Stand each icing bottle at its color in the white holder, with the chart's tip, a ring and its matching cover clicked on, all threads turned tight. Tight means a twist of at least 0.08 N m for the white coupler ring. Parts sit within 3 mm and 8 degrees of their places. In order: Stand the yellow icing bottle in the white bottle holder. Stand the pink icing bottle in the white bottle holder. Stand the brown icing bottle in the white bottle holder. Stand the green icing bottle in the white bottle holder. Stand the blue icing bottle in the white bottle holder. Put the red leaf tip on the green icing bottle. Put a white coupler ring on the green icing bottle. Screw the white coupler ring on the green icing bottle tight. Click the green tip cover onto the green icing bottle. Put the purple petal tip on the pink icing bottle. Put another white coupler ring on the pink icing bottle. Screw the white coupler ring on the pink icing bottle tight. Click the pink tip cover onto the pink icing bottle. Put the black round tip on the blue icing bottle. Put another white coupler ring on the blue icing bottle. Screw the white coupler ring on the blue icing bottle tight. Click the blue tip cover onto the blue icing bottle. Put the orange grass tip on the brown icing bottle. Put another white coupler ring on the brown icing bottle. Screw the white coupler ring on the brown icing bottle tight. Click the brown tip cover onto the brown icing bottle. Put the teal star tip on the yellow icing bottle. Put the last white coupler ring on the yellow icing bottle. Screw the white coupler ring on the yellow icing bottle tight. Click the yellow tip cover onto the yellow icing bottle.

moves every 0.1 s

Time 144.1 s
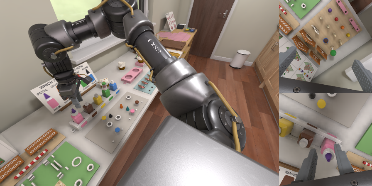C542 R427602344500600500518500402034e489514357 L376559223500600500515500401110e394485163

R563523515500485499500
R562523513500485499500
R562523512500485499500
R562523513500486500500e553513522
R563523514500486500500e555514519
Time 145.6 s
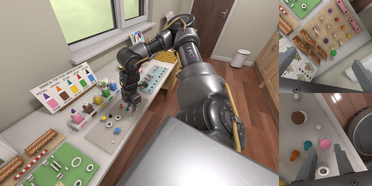C542 R488626357500600500565500424034e540531376 L376559223500600500515500401110e394485162

R501505500
R502512501
R502519501e500516504
R501521501e498521504
R501519500
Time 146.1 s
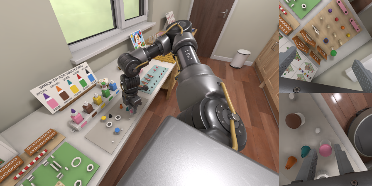C542 R489632358500600500565500424034e540536377 L376558223500600500515500401110e394485162

R501514500
R500507500
R500503499
hold
R500500500500500500480
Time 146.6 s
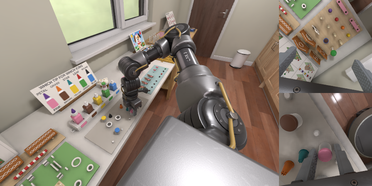C542 R489636357500600500565500424034e539539377 L376558223500600500515500401110e394485162

hold
hold
hold
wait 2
R500491500
R497481499
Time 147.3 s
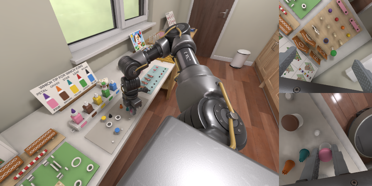C542 R489634358500600500565500424024e539539377 L376558223500600500515500401110e394485162

R485472496
R472469493
R456470490
R447473489
R442476488e444477487
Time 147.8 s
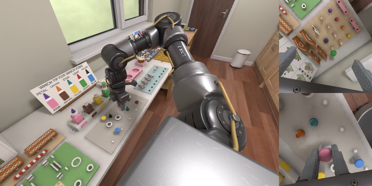C542 R472620354500600500565500424024e527530375 L376558223500600500515500401110e394485162

R442477487
R442476487
R442476487
R441476487
R442476487
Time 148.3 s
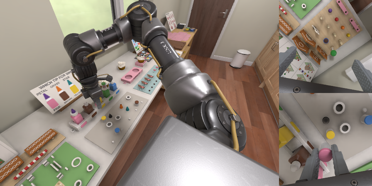C542 R444609348500600500565500424024e502521366 L376559223500600500515500401110e394485162

R442476487e452485469
R442477487e453485465
R446480488e456483461
R452485489e461488463
R467497494
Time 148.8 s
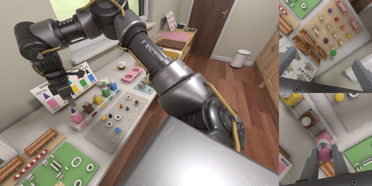C542 R419600342501600500565499424024e480514350 L376558223500600500515500401110e394485162

R482509497
R495512500
hold
hold
hold
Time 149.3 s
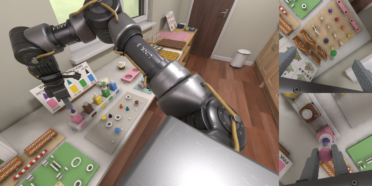C542 R416603342500600500565500424024e476516347 L376558223500600500515500401110e394485162

hold
hold
R501506501
R502511501
R502516501
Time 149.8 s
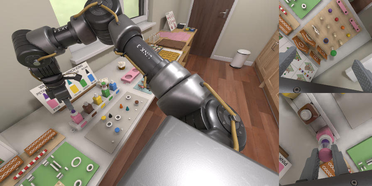C542 R416605342500600500565500424024e476517348 L376558223500600500515500401110e394485162

R501516501
R501515501
R501512500
R500509500
R500509500
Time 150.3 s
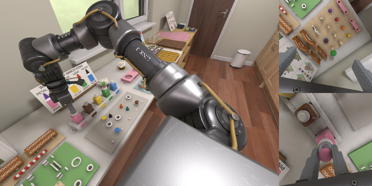C542 R416610342500600500565500424024e475521349 L376558223500600500515500401110e394485162

R500511500
R500514500
hold
hold
hold
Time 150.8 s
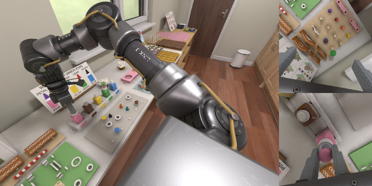C542 R416611343499600500564501423024e474522350 L376558223500600500515500401110e393485163

R501509500
R501505500
R501502500
R501499500500499499512
hold
hold
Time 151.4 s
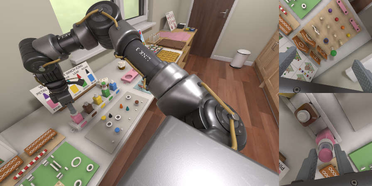C542 R416611342500600500565500424033e475521349 L376558223500600500515500401110e394485162

R500499500
R500498500
R500490500
R501481500499499500500
R504470501500493500500e508478495
